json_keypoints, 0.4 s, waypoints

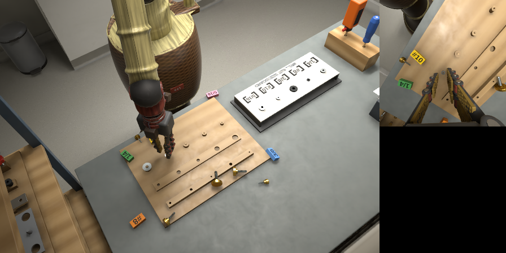R 500 -173 61, 0 0 -100, 70 71 0, 24. Base. Camera 1026 -256 891, -55 19 -81, 45 89 -9
{"arm": {"points": [500.3, -172.4, 181.2, 484.6, -188.2, 61.3, 515.3, -157.1, 61.2]}, "base": [0.0, 0.0, 0.000]}

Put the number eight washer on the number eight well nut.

{"arm": {"points": [499.2, -172.1, 156.1, 484.5, -187.6, 36.0, 515.2, -156.5, 36.2]}, "base": [0.0, 0.1, 0.000]}
